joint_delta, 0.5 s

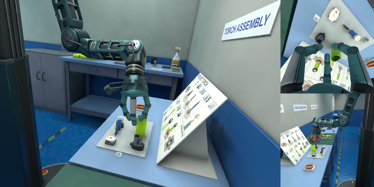R joints 38 11 84 -38 -78 -101, 363 -305 103, 10 -6 -99, 38 92 -1, 29, tips 0 -23 152, 20 11 152, -20 11 153. Torso joints 838. Base. Camera 197 -768 361, 34 89 -31, 94 -32 11

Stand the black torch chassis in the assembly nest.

R539565355522625363501t500500500i501500500m499501499 B500500500
